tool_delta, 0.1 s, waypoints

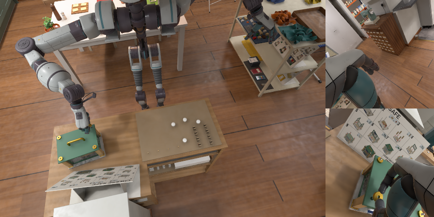R -505 1034 503, -12 99 10, 11 11 -99, 7, tips 24 36 134, 27 70 136, 9 56 79. L 573 801 979, 1 100 0, -96 1 27, 119, tips 22 14 152, 30 -130 154, 6 -130 154. Base. Camera 1210, -3 86 52, 100 4 0

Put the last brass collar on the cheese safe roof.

R496502500499499490493t500502498i501494498m500500500 L500501500500501500500 B500500500
